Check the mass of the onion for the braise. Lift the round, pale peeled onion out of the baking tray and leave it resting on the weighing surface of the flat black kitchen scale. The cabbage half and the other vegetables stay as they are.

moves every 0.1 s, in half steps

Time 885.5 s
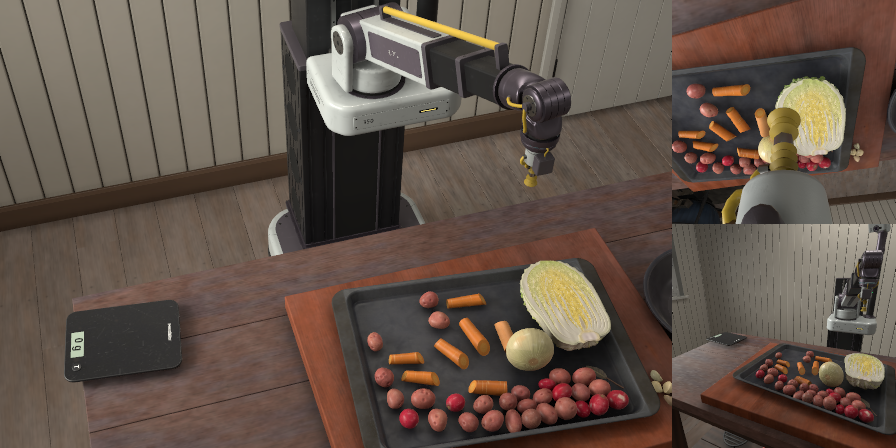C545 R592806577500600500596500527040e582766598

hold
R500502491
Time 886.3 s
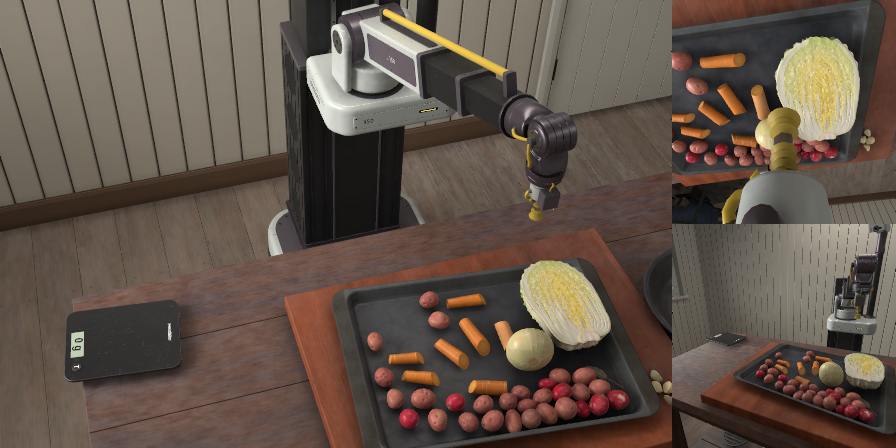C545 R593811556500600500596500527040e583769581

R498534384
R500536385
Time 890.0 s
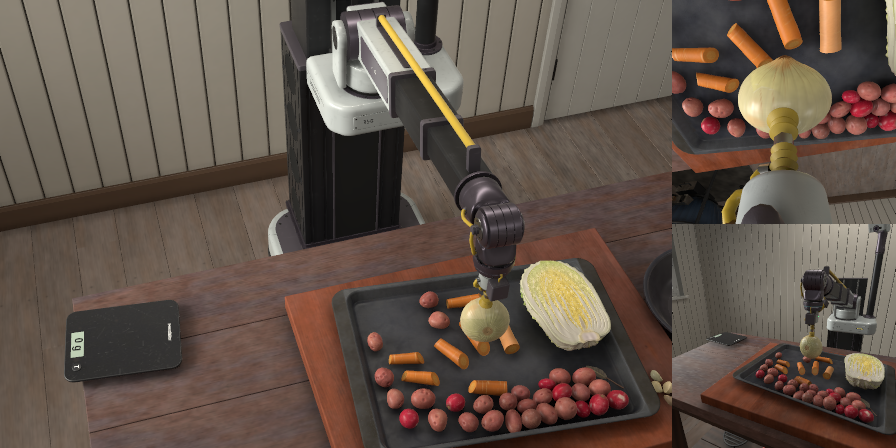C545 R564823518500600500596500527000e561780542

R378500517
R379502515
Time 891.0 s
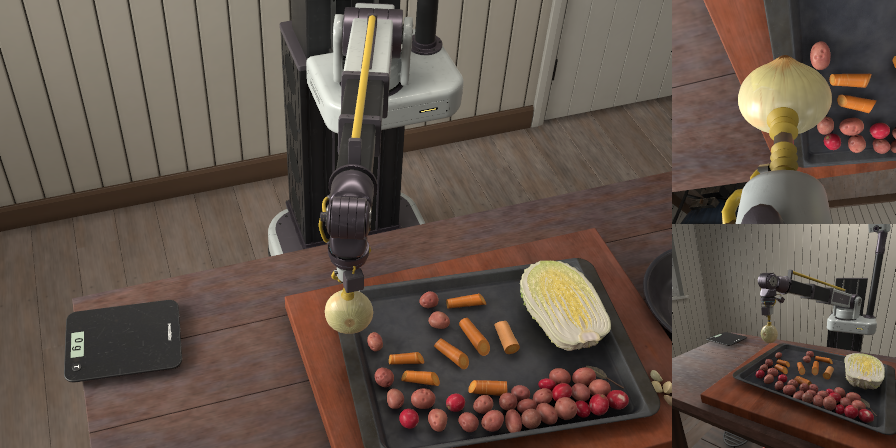C545 R504825525500600500596500527000e509782549

R378504517
R378502517
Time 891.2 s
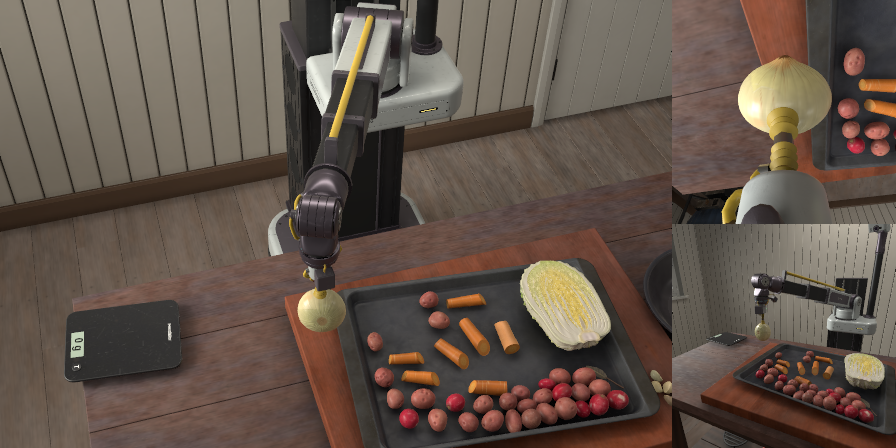C545 R491826527500600500596500527000e498782550

R379502515
R379502515
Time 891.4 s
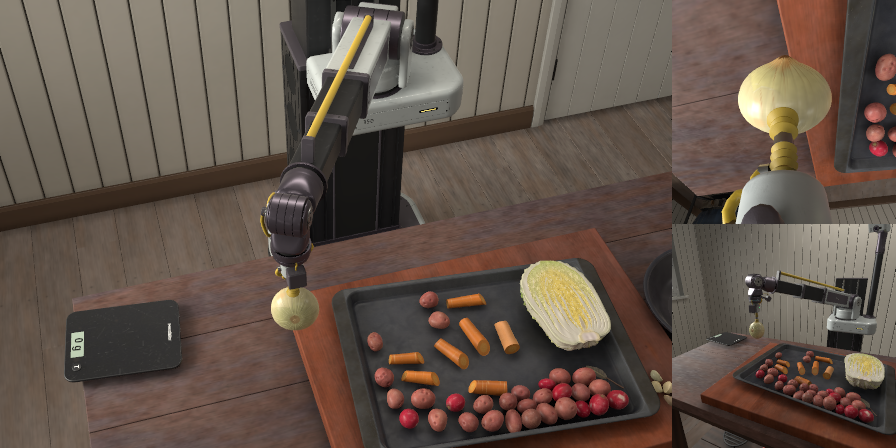C545 R479826528500600500596500527000e487783552

R379504515
R381504516
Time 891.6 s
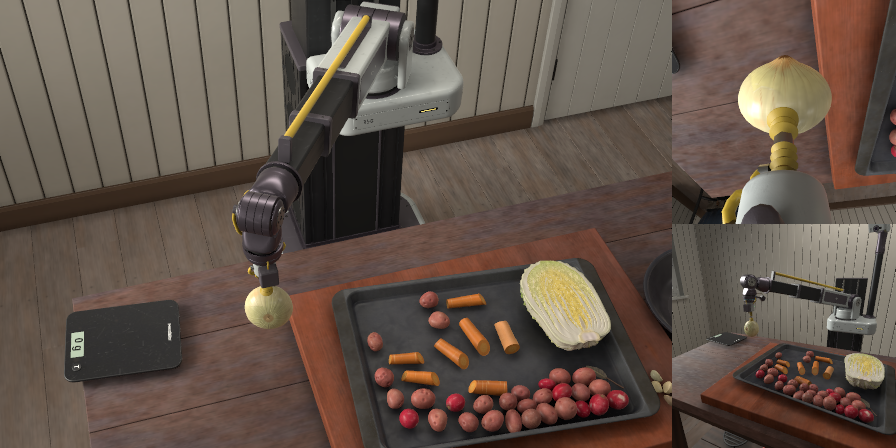C545 R467826529500600500596500527000e477783553

R379502515
R379502515
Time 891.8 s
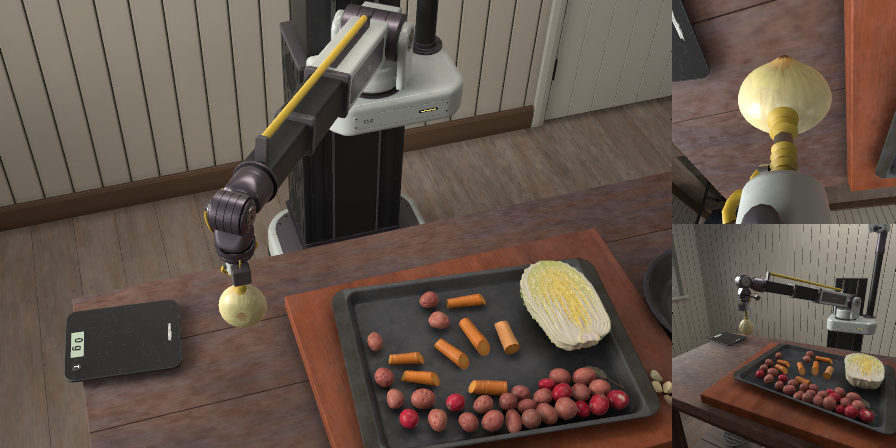C545 R455827531500600500596500527000e466783554

R379504515
R379506515
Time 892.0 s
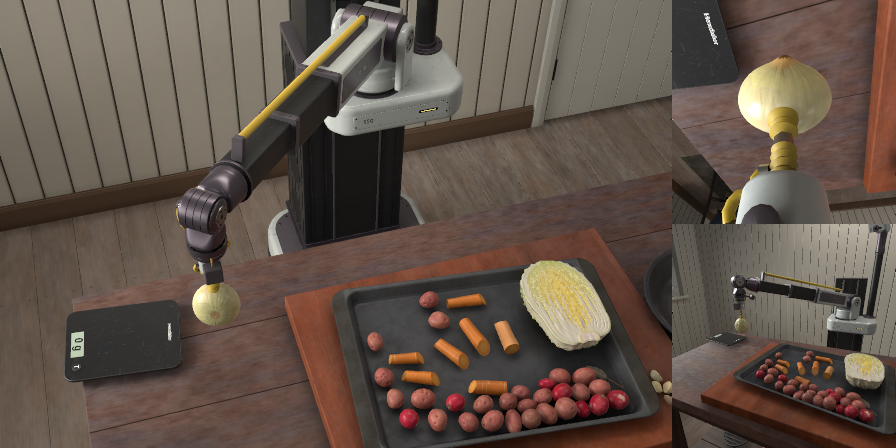C545 R443827532500600500596500527000e456784554

R379508515
R379510515
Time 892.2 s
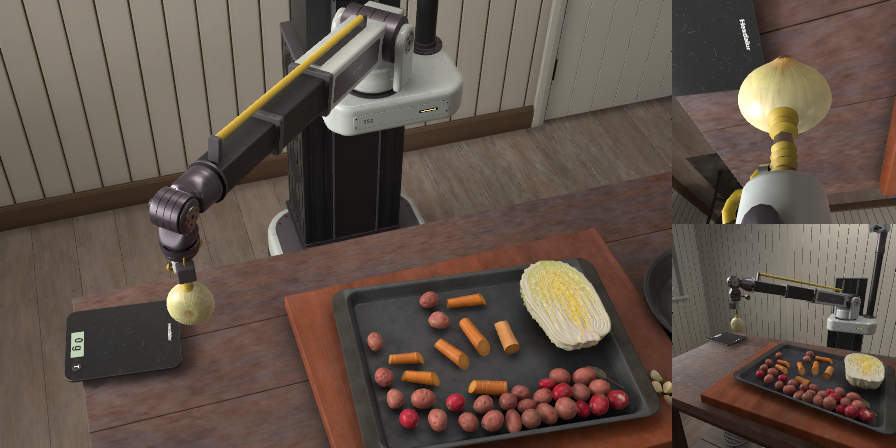C545 R431828533500600500596500528000e445784555

R381518516
R385524513
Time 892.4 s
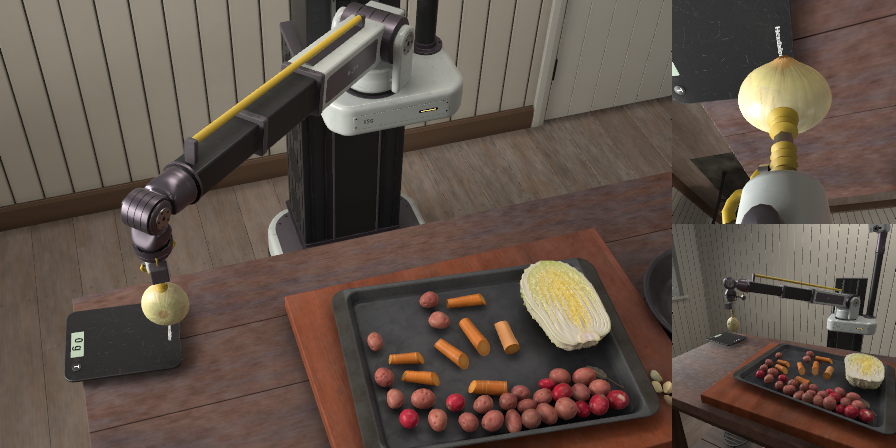C545 R419831535500600500596500527000e434786556

R399530512
R419536510
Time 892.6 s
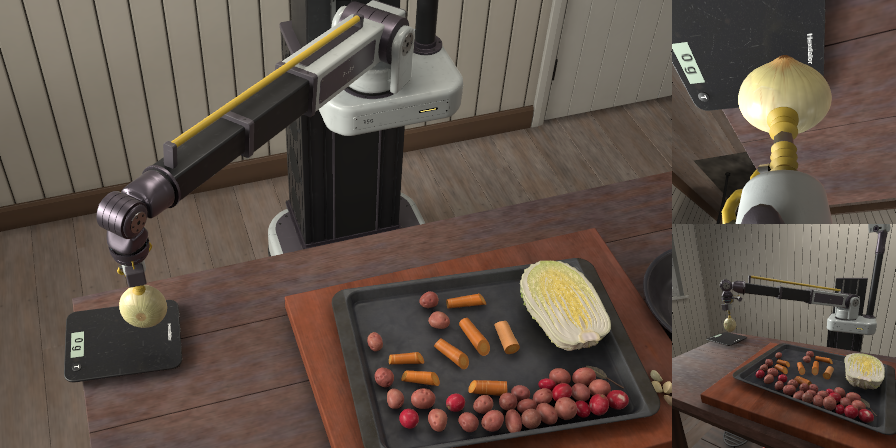C545 R410834536500600500596500527000e424788557

R445540508
R465538506
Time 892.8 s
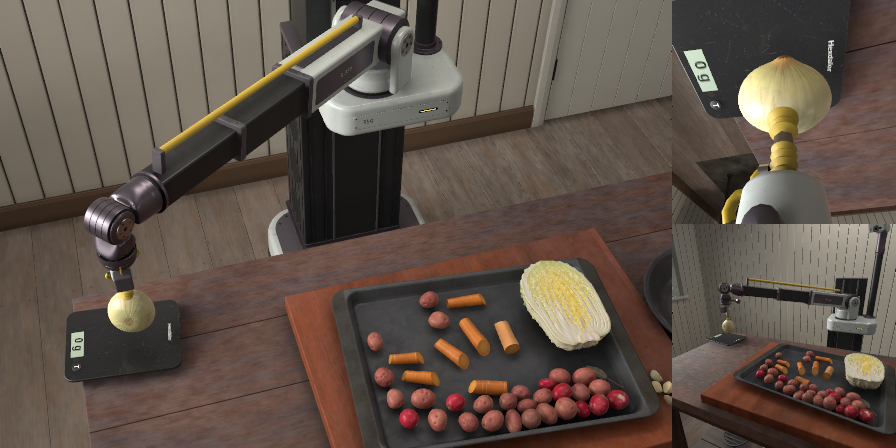C545 R404838536500600500596500528000e419792557

R485528503
R495520502
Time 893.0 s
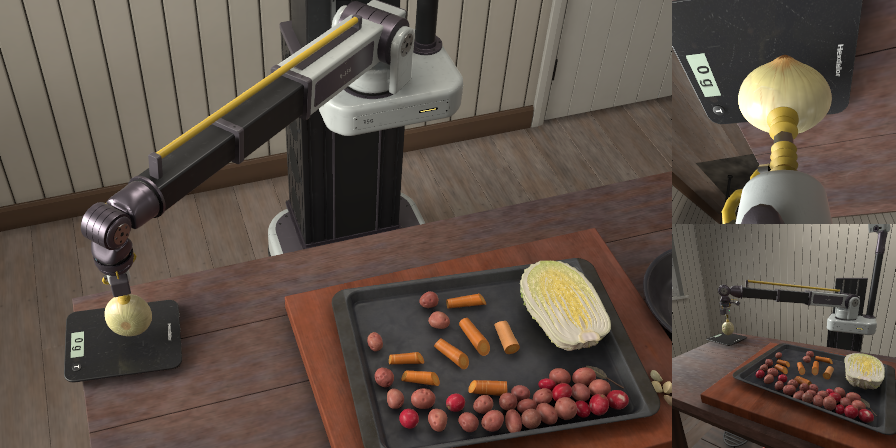C545 R403841537500600500596500528000e417795557

hold
R500502500
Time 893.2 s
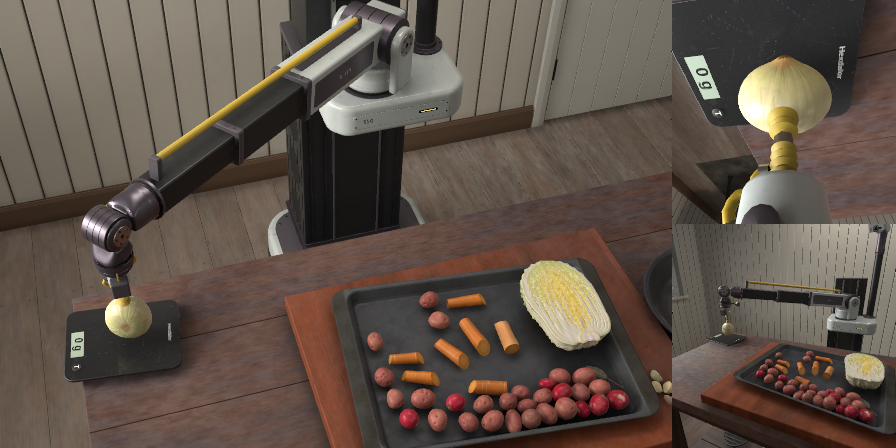C545 R403842537500600500596500527000e417796557

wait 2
R501504498503500502500
R504512497504500505500
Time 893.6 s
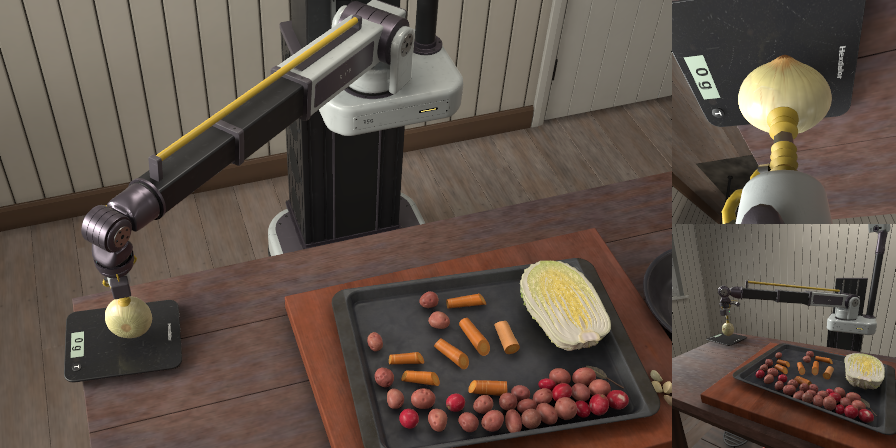C545 R403842537500600501596500527000e417797557

R504518497506500506500
R503518499507500508500
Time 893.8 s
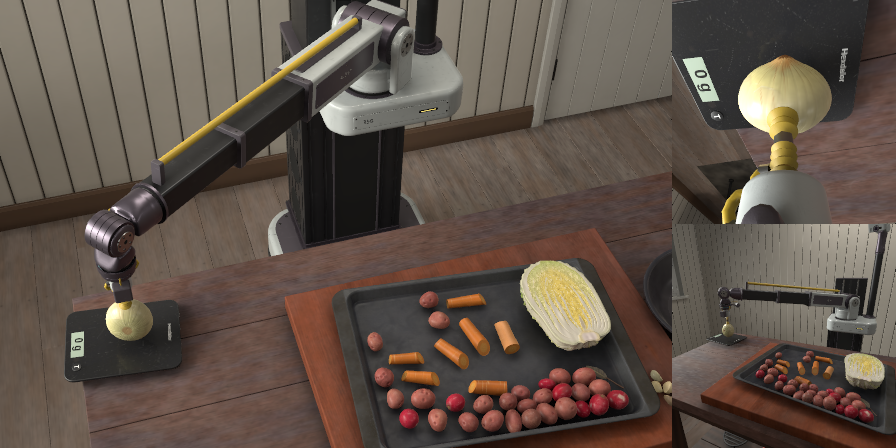C545 R404844536497600503596502528000e418798556

R501516498
R501512498
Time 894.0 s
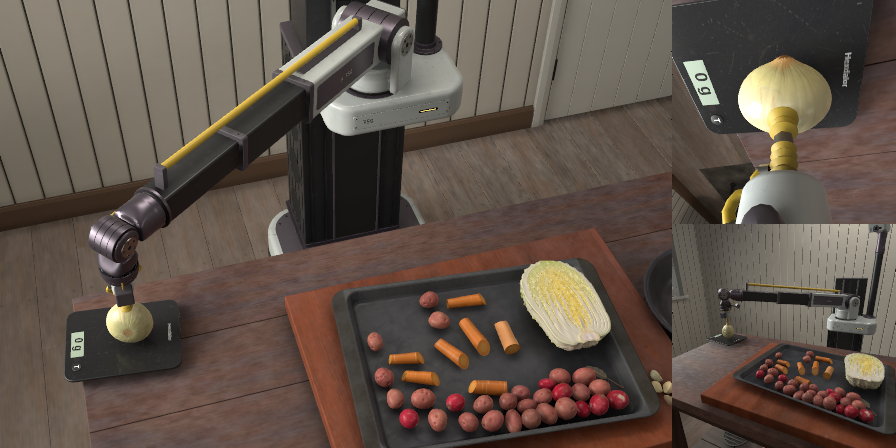C545 R404846536495600505596503528000e420800555

R500508500
hold
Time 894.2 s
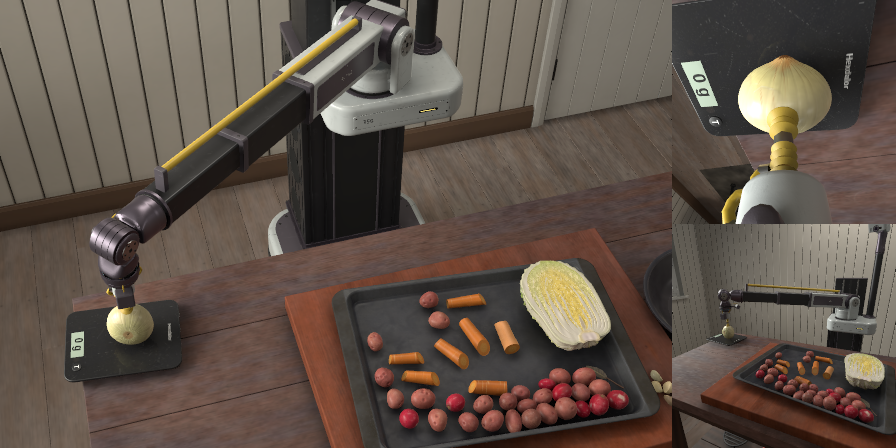C545 R404847536495600505596504528000e420801555

R500502500
hold
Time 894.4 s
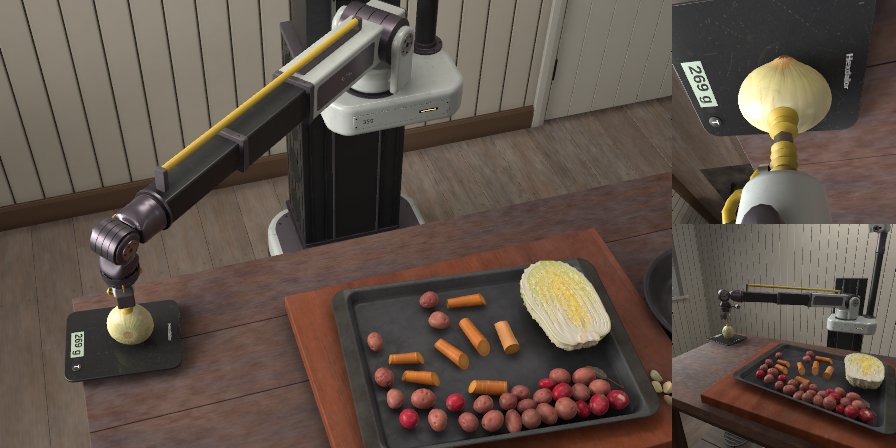C545 R404847536495600505596504528000e420801555

hold
R500504500500500500530
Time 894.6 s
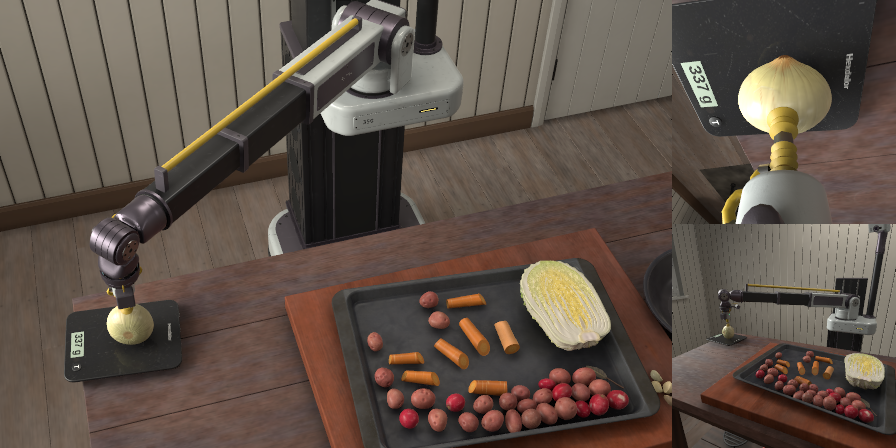C545 R404847536495600505596504528000e419801555

hold
hold
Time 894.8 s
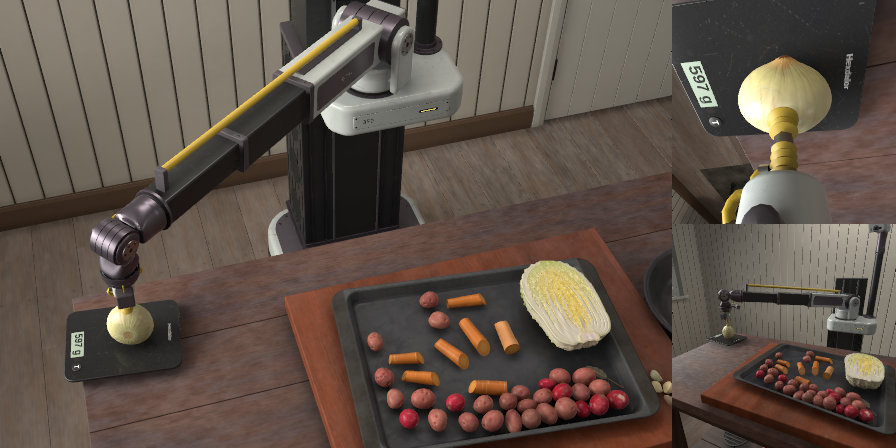C545 R404847536495600505596504528040e420801555

hold
hold
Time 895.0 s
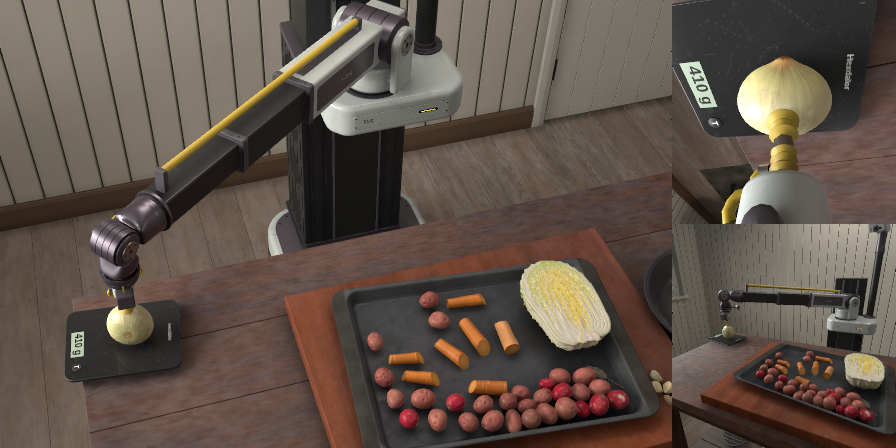C545 R404848536495600505596504528040e420802555

hold
R500498500
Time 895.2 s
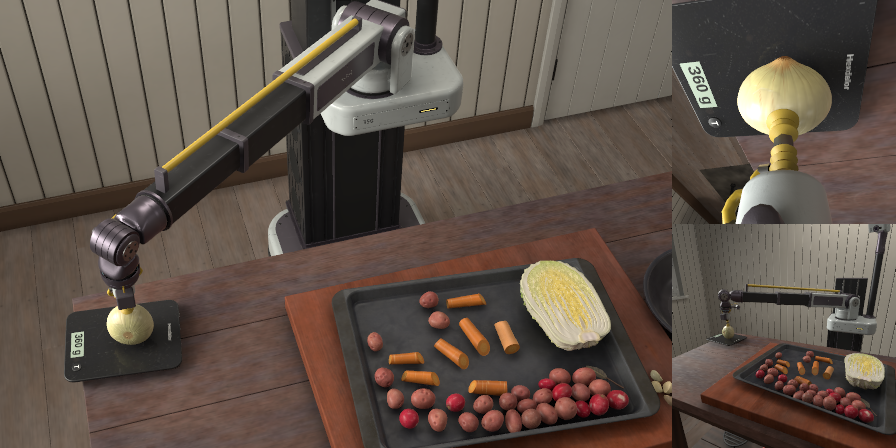C545 R404848536495600505596504528040e420802555

hold
R500496500
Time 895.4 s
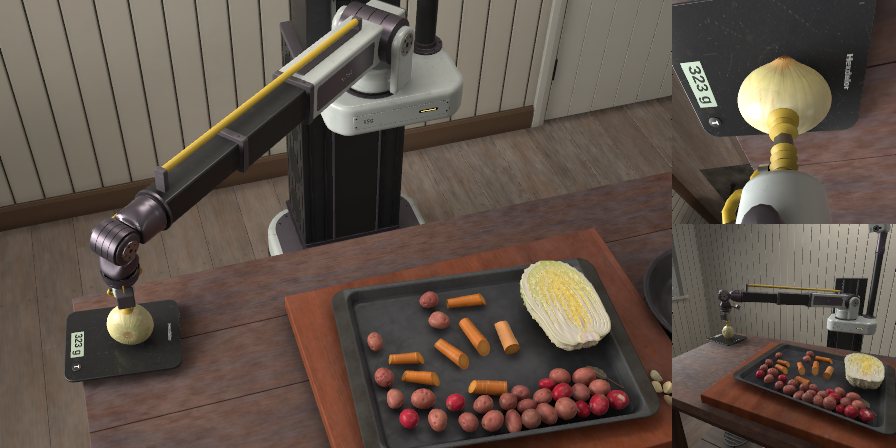C545 R404847536495600505596504528040e420801555

R500496500
R500490500
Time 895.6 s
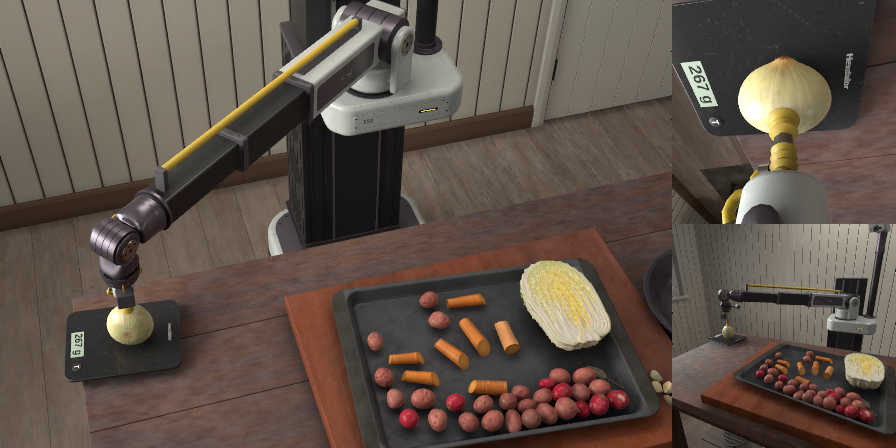C545 R404847536495600505596504528040e420801555

R500484500
R501468498
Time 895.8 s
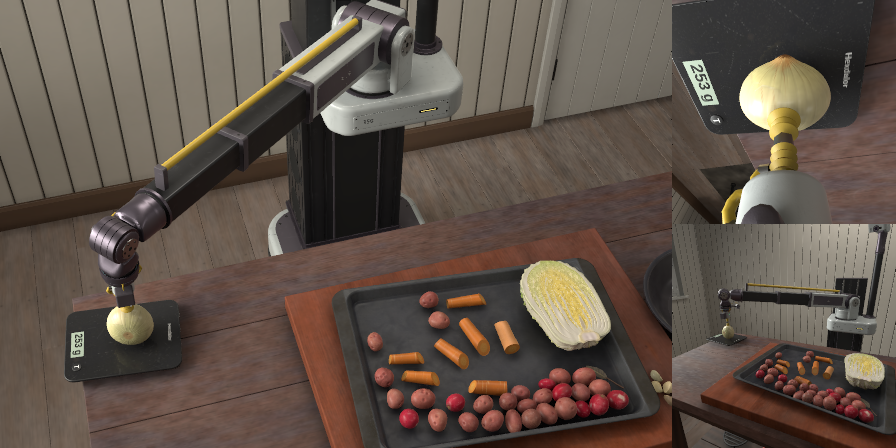C545 R404846536495600505596504528040e420800555

R503450499
R503430499
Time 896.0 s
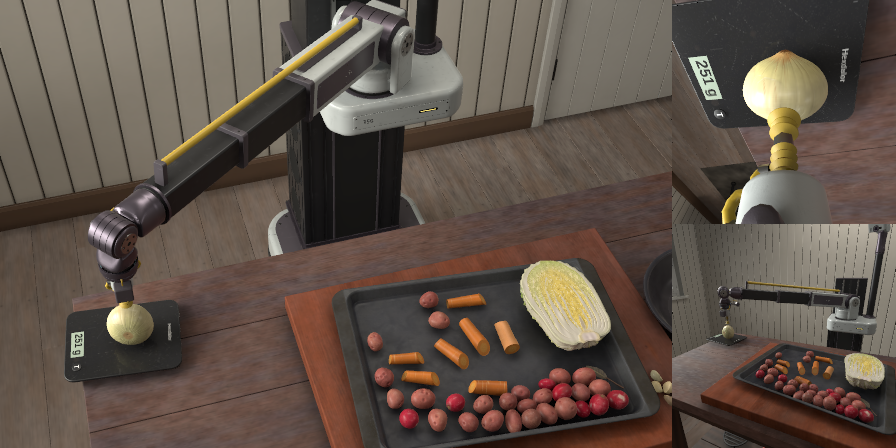C545 R404841536495600505596504528040e420796555

R500416500
R500414500
